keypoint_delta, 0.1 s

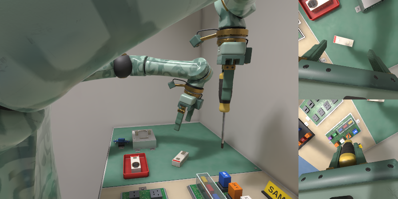R 191 79 446, -5 100 1, 27 0 96, 29. L 127 227 668, -24 96 15, 53 0 85, 108. Base. Camera 388, -1 19 98, 100 3 0

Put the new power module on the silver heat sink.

R499500502509499527493499472 L499500502500500499500500499 B493485485
